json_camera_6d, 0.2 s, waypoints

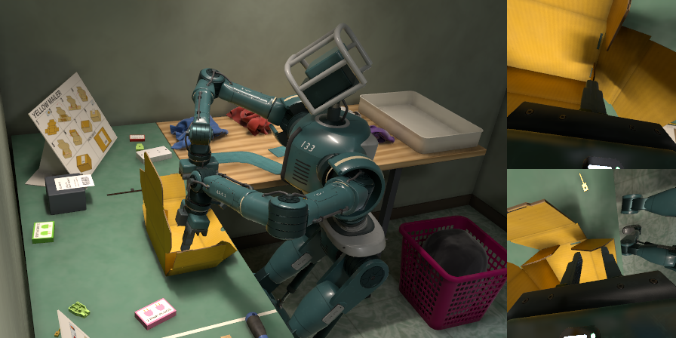R -174 81 1680, -10 88 47, 92 -10 38, 36. L -185 213 1478, -28 88 38, 39 47 -79, 0. Base. Camera 991, 9 -87 -48
{"right": {"position": [-0.174, 0.081, 1.680], "rotation": [-0.377, -0.469, 0.799, 0.921, -0.098, 0.377], "gripper": 0.036}, "left": {"position": [-0.185, 0.213, 1.478], "rotation": [0.878, 0.073, 0.473, 0.388, 0.470, -0.793], "gripper": 0.000}, "base": [0.000, 0.000, 0.000]}

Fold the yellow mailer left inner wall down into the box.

{"right": {"position": [-0.181, 0.090, 1.685], "rotation": [-0.377, -0.471, 0.798, 0.921, -0.102, 0.375], "gripper": 0.036}, "left": {"position": [-0.187, 0.220, 1.480], "rotation": [0.880, 0.066, 0.470, 0.388, 0.468, -0.794], "gripper": 0.000}, "base": [0.000, 0.000, 0.000]}
